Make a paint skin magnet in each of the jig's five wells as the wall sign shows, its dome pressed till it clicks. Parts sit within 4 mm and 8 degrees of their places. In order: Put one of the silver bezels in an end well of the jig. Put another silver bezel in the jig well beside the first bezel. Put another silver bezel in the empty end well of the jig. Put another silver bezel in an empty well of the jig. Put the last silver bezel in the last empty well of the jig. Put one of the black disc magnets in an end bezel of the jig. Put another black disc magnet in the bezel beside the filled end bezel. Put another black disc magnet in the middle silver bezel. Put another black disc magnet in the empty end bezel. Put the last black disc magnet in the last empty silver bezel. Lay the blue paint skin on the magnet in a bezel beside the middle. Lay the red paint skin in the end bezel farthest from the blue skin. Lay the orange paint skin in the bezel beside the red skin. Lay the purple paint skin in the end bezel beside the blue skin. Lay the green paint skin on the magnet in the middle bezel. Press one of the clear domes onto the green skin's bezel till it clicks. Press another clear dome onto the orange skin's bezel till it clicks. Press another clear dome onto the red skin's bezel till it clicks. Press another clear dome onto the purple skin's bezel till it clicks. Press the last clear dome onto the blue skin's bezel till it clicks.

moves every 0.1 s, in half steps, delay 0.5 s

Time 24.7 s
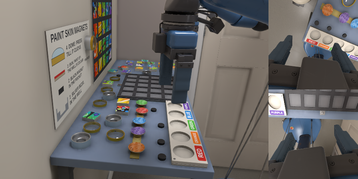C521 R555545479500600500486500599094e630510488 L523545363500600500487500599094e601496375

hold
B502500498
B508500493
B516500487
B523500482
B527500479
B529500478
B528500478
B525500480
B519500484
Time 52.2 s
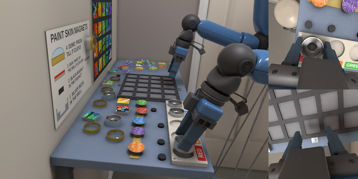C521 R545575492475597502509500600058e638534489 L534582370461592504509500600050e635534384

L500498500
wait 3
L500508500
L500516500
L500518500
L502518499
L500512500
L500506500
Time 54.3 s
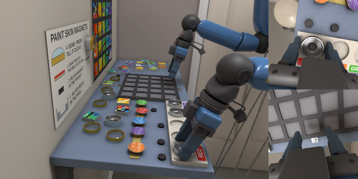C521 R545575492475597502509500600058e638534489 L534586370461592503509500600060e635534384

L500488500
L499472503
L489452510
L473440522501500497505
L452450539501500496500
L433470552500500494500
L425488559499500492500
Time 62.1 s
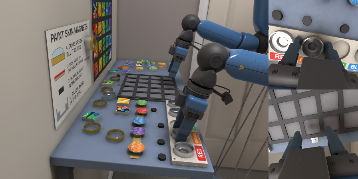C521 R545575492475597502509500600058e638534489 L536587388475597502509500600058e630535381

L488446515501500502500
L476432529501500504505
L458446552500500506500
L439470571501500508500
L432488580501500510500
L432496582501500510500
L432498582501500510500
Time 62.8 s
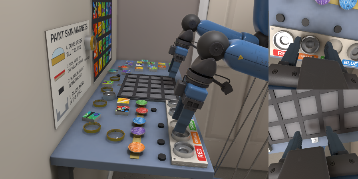C521 R545575492475597502509500600058e638534489 L533576391474596502509500600058e627535381

L432498580501500510500
L432498582503500509500
L432500582503500509500
L432500582501500510500
L432500580501500510500
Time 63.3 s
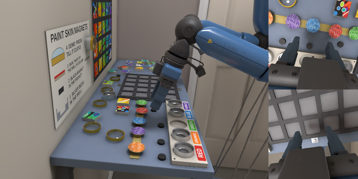C521 R545575492475597502509500600058e638534489 L515572412465594502508501600063e609535385

L432498580502502512500
L432500580502502512500
L434504579501500510500
L437510576501500510500
L450526559501500508500
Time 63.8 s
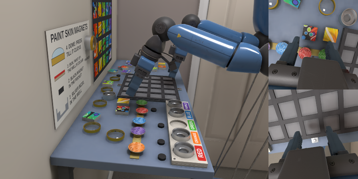C521 R545575492475597502509500600058e638534489 L496572435457590503508500600063e592529397

L467540539502500506500
L483538518
L496526506
L499514498
hold
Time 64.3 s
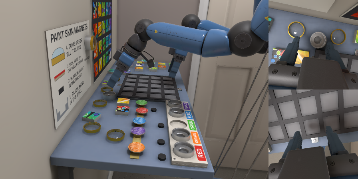C521 R545575492475597502509500600058e638534489 L479575456449586504508500600063e576518410

hold
hold
L499508498
L499518496
L499522498
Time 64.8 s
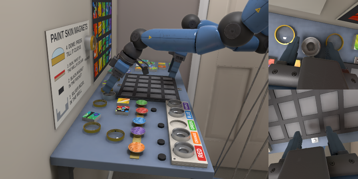C521 R545575492475597502509500600058e638534489 L477581458448585505508500600063e573515413

L500524500
L500520500
L500512500
hold
hold
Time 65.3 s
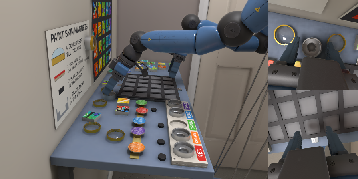C521 R545575492475597502509500600058e638534489 L477584458448585505508499600063e572514413

L500498500500500500482
hold
L500500500
hold
hold
hold
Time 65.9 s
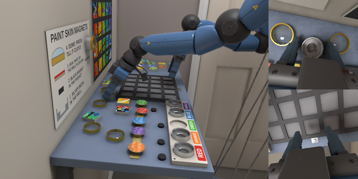C521 R545575492475597502509500600058e638534489 L476587458448585505508500600063e571513414

L500496500
L502486499500500500492
L505472496
L518456484
L536448469
L556460452
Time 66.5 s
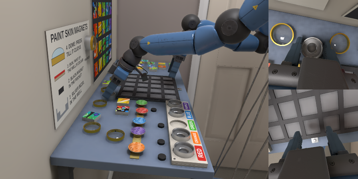C521 R545575492475597502509500600058e638534489 L476587458448585505508500600050e571513414

L570480437
L576494430
L576500432
L576502432
L576502432498500501500
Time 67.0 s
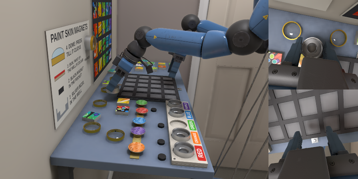C521 R545575492475597502509500600058e638534489 L484576452448585505509499600050e582523406

L576502432
L576502432
L576502432
L575502433
L573502435
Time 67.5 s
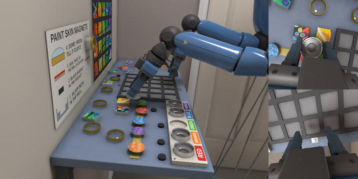C521 R545575492475597502509500600058e638534489 L505576433448585505509500600050e605533391

L572504438
L561512448
L544520460
L526522477
L511520490
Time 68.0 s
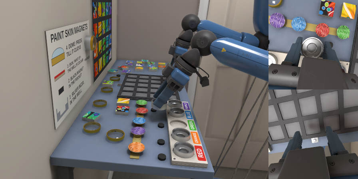C521 R545575492475597502509500600058e638534489 L526576415448585505509500600050e629535378

L503512497
hold
L500500500
hold
L500500500
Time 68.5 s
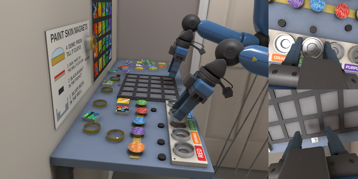C521 R545575492475597502509500600058e638534489 L537580405448585505509500600050e642533373

L498508501
L498514501
L497518499
L499518498
L500514500
L500508500
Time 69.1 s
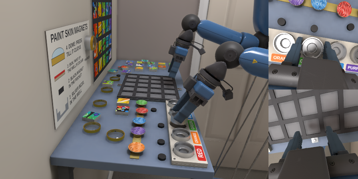C521 R545575492475597502509500600058e638534489 L537581405448585504509500600050e642533373

hold
hold
L500502500500500500510
L500502500500500500508
hold
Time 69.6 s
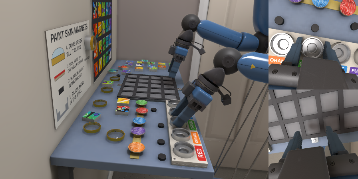C521 R545575492475597502509500600058e638534489 L536586405448585505509500600050e642533373

hold
hold
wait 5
L502486499
L499470498
L493450492
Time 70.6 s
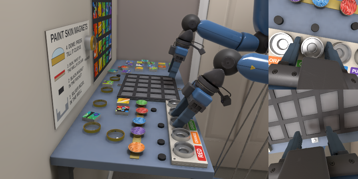C521 R545575492475597502509500600058e638534489 L536586405448585505509500600058e642533374

L484436478500500500473
L468450454
L450476432
R500500500 L445502424
L451524428
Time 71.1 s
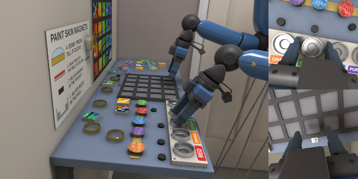C521 R545575492475597502509500600058e638534489 L536580404448585505509500600058e642533374

L465542451
L480548473
L492538488
L499524496
L502512499
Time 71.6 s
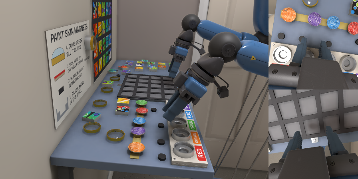C521 R545575492475597502509500600058e638534489 L524576387448585505509499600031e634535381

hold
hold
hold
L501506502
L501512502
